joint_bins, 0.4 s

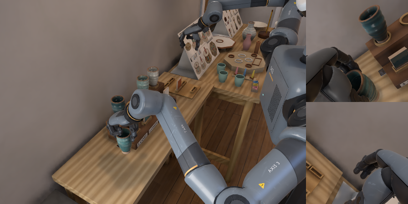R joints 60 135 -66 118 -87 48 -154, 435 -477 218, -1 -16 -99, 95 -31 4, 59, tips 17 9 124, 27 85 125, 6 85 125, -13 41 67. L joints 47 56 -41 114 50 -75 42, 617 145 132, 0 0 -100, -96 28 0, 46, tips 17 -14 124, 26 -76 125, 6 -78 125, -13 -41 59. Torso joints 596. Camera 386 708 723, 17 -78 -60, -98 -20 -2

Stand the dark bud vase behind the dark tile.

128 128 128 128 128 128 128 158 128 128 128 128 128 128 128 128 128 128 128 128 160 108 120 136 135 103 143 83 128 128 128 128 128 128 128 128 128 128 127 127 128
